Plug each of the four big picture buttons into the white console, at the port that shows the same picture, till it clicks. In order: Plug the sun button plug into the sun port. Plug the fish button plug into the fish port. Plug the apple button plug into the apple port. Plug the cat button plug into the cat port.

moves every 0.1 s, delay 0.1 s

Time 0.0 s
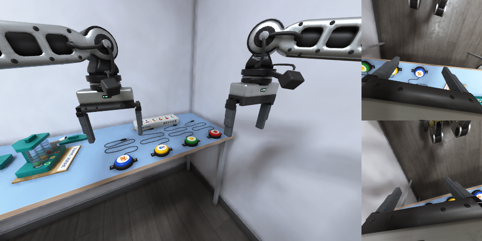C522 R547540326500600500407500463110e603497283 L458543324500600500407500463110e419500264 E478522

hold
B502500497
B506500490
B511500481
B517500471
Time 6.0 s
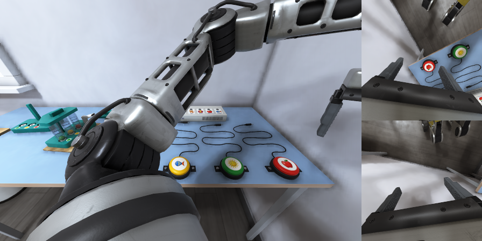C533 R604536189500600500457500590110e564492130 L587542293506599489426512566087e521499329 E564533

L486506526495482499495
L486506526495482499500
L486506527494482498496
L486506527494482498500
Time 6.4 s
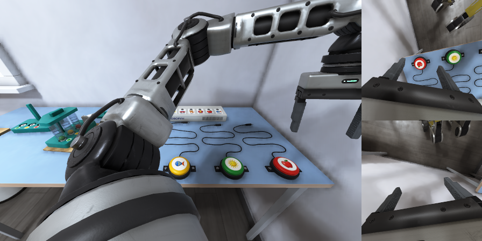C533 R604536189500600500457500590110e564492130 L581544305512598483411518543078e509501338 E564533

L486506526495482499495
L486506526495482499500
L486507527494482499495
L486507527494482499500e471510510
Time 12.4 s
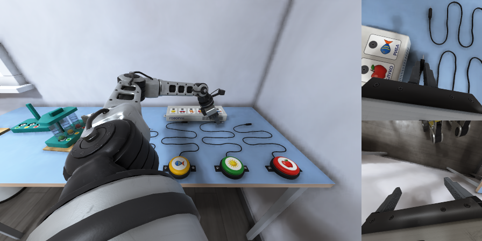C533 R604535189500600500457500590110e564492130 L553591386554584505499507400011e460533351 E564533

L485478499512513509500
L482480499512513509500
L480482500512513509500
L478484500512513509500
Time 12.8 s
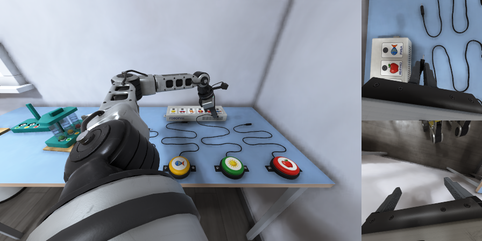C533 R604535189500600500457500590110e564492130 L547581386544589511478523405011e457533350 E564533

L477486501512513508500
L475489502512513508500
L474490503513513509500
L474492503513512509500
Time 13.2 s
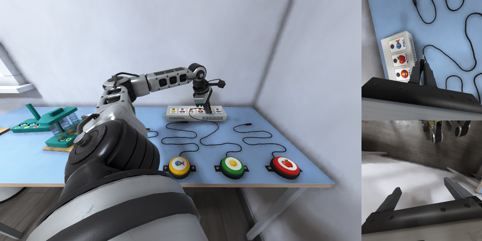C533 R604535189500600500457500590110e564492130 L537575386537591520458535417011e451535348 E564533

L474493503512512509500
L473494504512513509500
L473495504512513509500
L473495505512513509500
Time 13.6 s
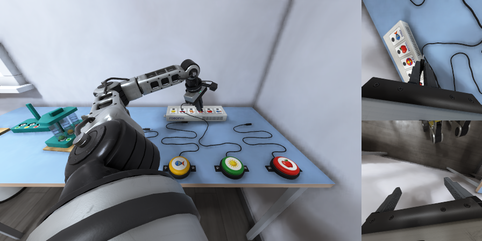C533 R604535189500600500457500590110e564492130 L526572388529590531438543434011e444539344 E564533

L473496506512512509500
L472497506512512508500e484515487
L472498507512513508500
L473498508512513509500
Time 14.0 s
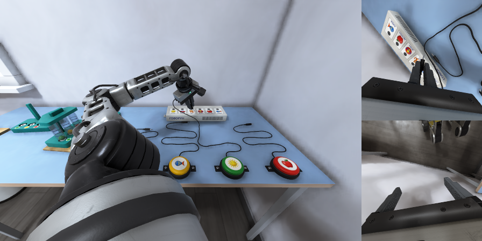C533 R604535189500600500457500590110e564492130 L514570390525587542422544455011e437544339 E564533

L473498509512513509500
L474498510512513509500
L474499512513513509500
L476499514513512509500e486511483
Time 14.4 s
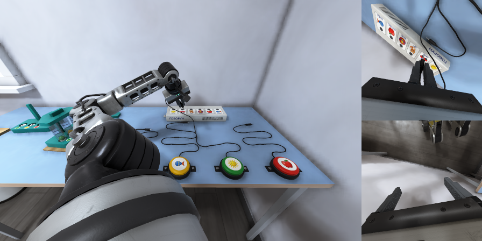C533 R604536189500600500457500590110e564492130 L502569394524582553410539479011e430549333 E564533

L478499517512512508500e489510485
L481500520512513508500e490506487
L485503524513513509500e493503491
L490505525513513509500e496503494
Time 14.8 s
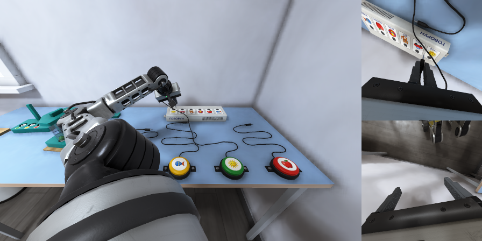C533 R604536189500600500457500590110e564492130 L493569401525574562404529503011e425553326 E564533

L496509525512513509500
L500513522512513508500
L502514516513513508500
L502513511512512508500
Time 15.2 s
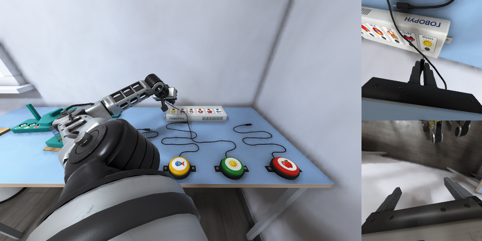C533 R604536189500600500457500590110e564492130 L491573411529565570404514526011e423553325 E564533

L501510506509509506500
L501507503506506504500
L500503500503503502500
L500501500
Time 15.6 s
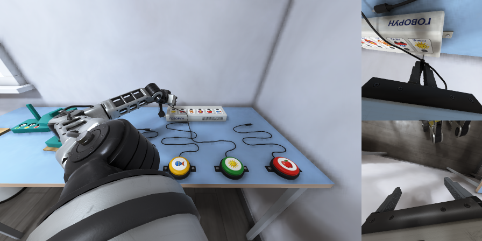C533 R604536189500600500457500590110e564492130 L491577415533558575408501540011e422553323 E564533

hold
hold
L500502500
L501505500e501504500
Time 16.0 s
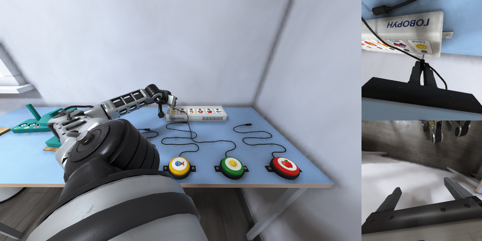C533 R604536189500600500457500590110e564492130 L491578415533557575409500541011e422553323 E564533

L500507500
L500507500
L500507500
L500507500
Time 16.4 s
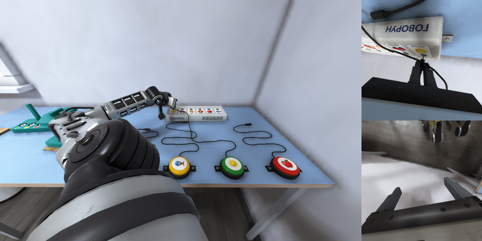C533 R604535189500600500457500590110e564492130 L491580415533557575409500541011e422554323 E564533

hold
hold
hold
L500507500
L500511500
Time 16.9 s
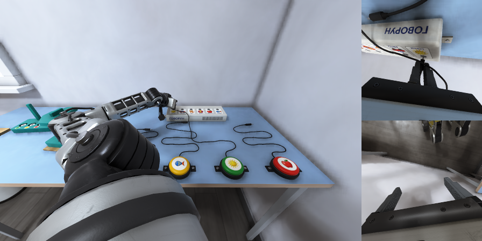C533 R604535189500600500457500590110e564492130 L491581415534557575409500541011e422554322 E564533

L500513500
L500515500
L500517500e501504500
L500515500e501503500
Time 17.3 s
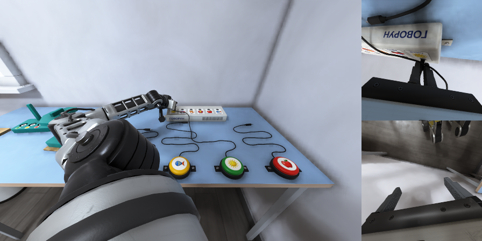C533 R604536189500600500457500590110e564492130 L491583415534556576409500541011e422554322 E564533

Le502503501
hold
L500510500
L500506500
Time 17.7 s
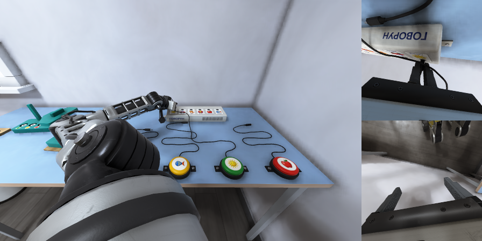C533 R604536189500600500457500590110e564492130 L491583415534554577409500541011e422556322 E564533

L500501500
L500498500
L500497500
hold
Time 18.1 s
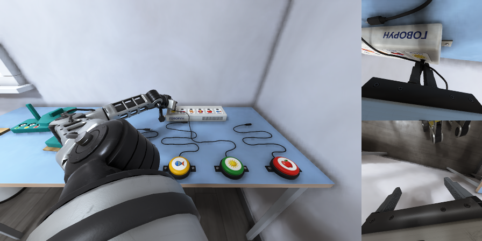C533 R604535189500600500457500590110e564492130 L491583415534557575409500541011e422554322 E564533

L500497499
hold
L500499500500500500500
hold
hold
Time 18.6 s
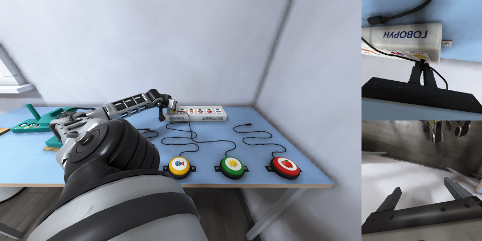C533 R604535189500600500457500590110e564492130 L491583415533558574409500541011e422554323 E564533

hold
L500500500
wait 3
L500500500500500500513
hold
hold
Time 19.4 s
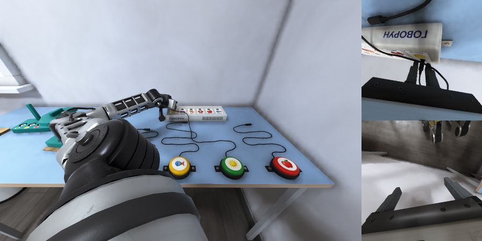C533 R604536189500600500457500590110e564492130 L491583415534558574409500541024e422554323 E564533

hold
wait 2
L499498498
L497495495500500500503
L496493492499498499500
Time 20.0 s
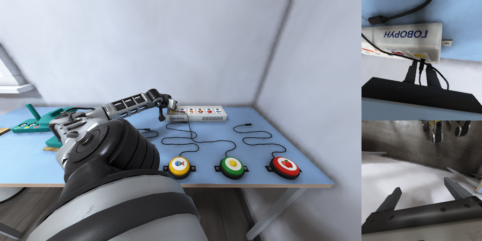C533 R604536189500600500457500590110e564492130 L491583414534558574409500541025e422554323 E564533

L496492490496496497500
L496492487493493495500
L496492486490490493503
L496492486488488493500e502503501
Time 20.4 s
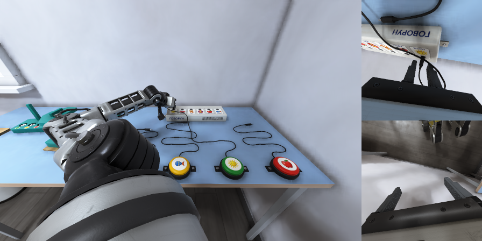C533 R604536189500600500457500590110e564492130 L489579410531562573406508533030e421554320 E564533

L497492486487488492500
L497492486488488492500
L497493486488488493500
L498494486488488493500
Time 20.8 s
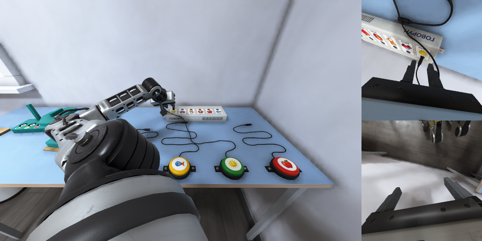C533 R604536189500600500457500590110e564492130 L488576403526571566404523513030e421555321 E564533

L498494485487488492504e503502504
L498494485488488492500e504503504
L499494485488488492505e503500504
L500494485488488492500e503499504
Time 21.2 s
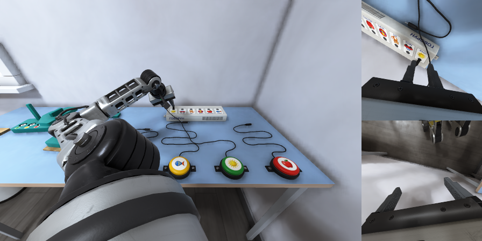C533 R604535189500600500457500590110e564492130 L487573397524579556407535491030e422555322 E564533

L501495484488488492506e505501505
L502495484488488492500
L502496485487488493500
L503496485487488493500
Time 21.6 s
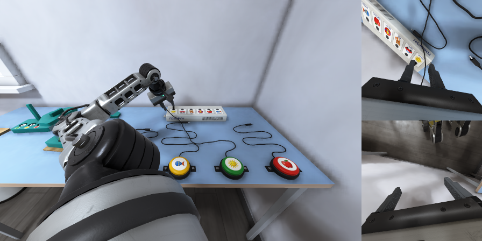C533 R604536189500600500457500590110e564492130 L487571390524586546415541468036e423555324 E564533

L505497486488488492503
L508497486488488492500
L510498488488488492500
L513500491488488492500e508499509
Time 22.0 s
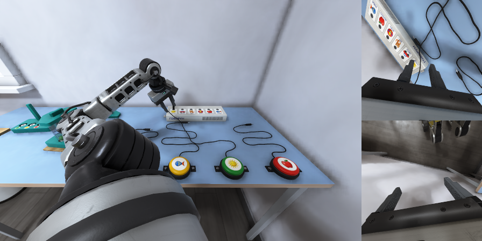C533 R604536189500600500457500590110e564492130 L490570384527590534428542445039e425554326 E564533

L514502495488488492503e510501510
L514504500488488492500
L514506504488488492500
L512507507488488492500
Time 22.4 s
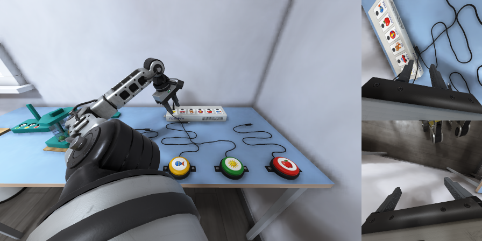C533 R604536189500600500457500590110e564492130 L496571383533592523444538426042e428554329 E564533

L510508509488488492500
L509509510488488493500
L508509512488488492500
L506509512488488492500
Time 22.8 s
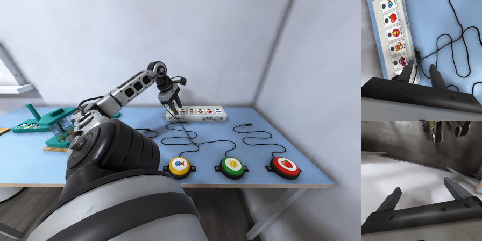C533 R604536189500600500457500590110e564492130 L500574387539591513462529412042e431552332 E564533

L505509512488488492500
L505508512489489492500e506501505
L504509511489488492500e506502505
L503507510488488492500e505501504
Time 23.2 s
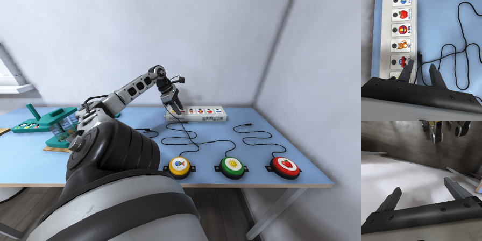C533 R604536189500600500457500590110e564492130 L502578392549587504481515403042e433551335 E564533

L503506508489489493500
L502504506491491494500
L500502504494494496500
L500501502497497498500
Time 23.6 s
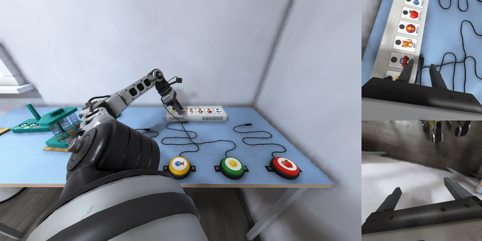C533 R604536189500600500457500590110e564492130 L503580395557582499497501400042e435551336 E564533

hold
hold
hold
L502501497503500500475
L504502495505499500500
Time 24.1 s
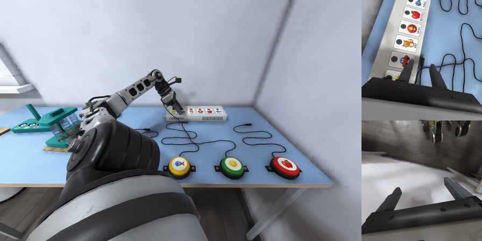C533 R604536189500600500457500590110e564492130 L503580395557582499499500400042e435551336 E564533

L507504492507498500500
L509506490509498500500
L509511490509499500500
L508515493508499500500e494509491
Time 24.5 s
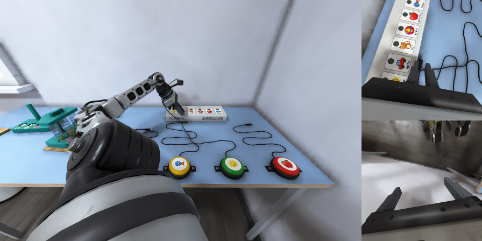C533 R604536189500600500457500590110e564492130 L506582392557582509501510400017e431554332 E564533

L505519498e497508494
L502519501502499500500e499505497
L500518503e499502498
L500516503e500502499
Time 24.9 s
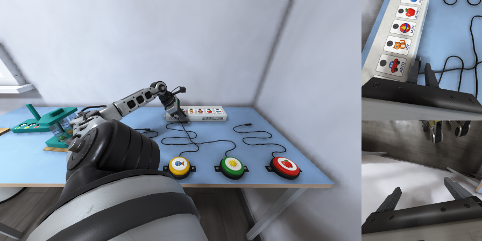C533 R604536189500600500457500590110e564492130 L508589391557581515502517402017e429557329 E564533

L500512502e501503500
L500508502
L500505501
L500505500499500500500
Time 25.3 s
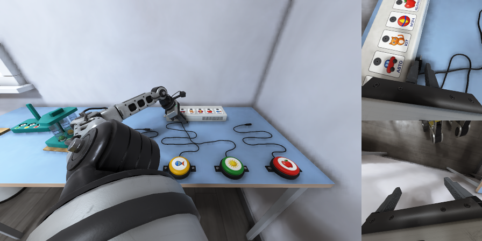C533 R604535189500600500457500590110e564492130 L508594392557581516502518402017e430558329 E564533

L500504499495500500500
L500503497491500500500
L500502497488500500500
L500502498489500500500
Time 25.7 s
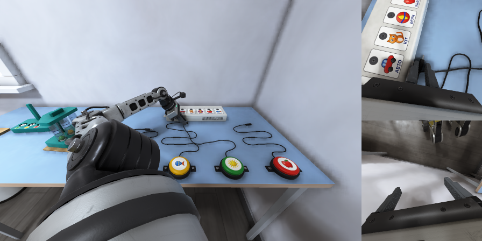C533 R604535189500600500457500590110e564492130 L508596391557582510502511401017e431557331 E564533

L500501499493500500500
L500501499
hold
L500500500500500500492
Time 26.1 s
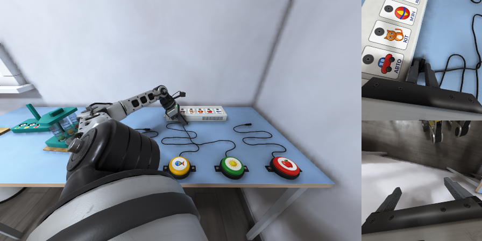C533 R604535189500600500457500590110e564492130 L508597391557582501502500400017e433555333 E564533

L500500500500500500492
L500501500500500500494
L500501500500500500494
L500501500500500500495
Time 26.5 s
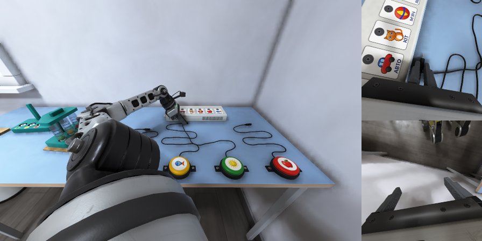C533 R604535189500600500457500590110e564492130 L508596391557582501502500400011e433555333 E564533

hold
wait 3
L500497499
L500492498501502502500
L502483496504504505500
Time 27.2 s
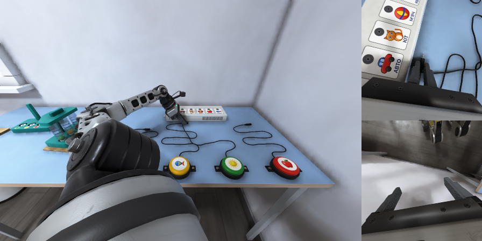C533 R604535189500600500457500590110e564492130 L508596390557582501502500400011e432555333 E564533

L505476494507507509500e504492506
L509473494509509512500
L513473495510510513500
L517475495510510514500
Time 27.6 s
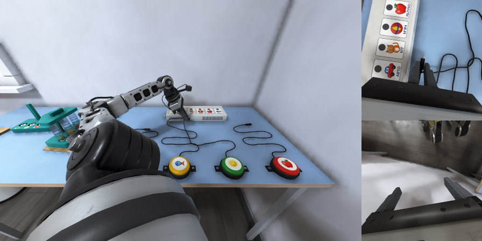C533 R604535189500600500457500590110e564492130 L511586388545589505491511401012e434551336 E564533

L520477496510510514489
L523480498509511514500
L525483500509511513500
L527486501510510513500
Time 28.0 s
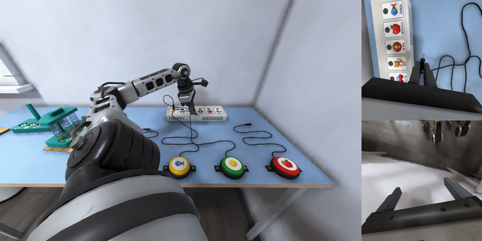C533 R604535189500600500457500590110e564492130 L520577387527595513472520406011e443542343 E564533

L528489502511510513500
L528491503510510514500
L528492504510510514500
L529493505510511513500e540475508
